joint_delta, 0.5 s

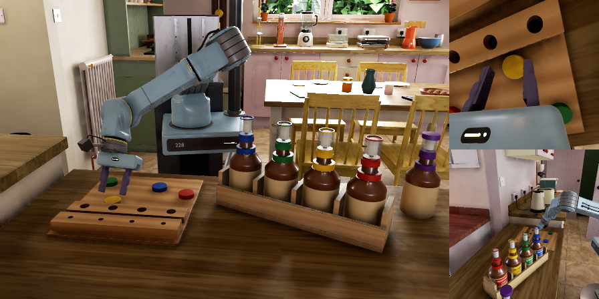R joints -18 68 -66 115 102 61 73, 574 -241 50, 51 -22 -83, -38 -92 1, 46. Torso joints 469. Base. Camera 1453 -63 464, -93 13 -35, 13 99 1

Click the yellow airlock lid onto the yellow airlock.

R502506503499507501495500 B500500500
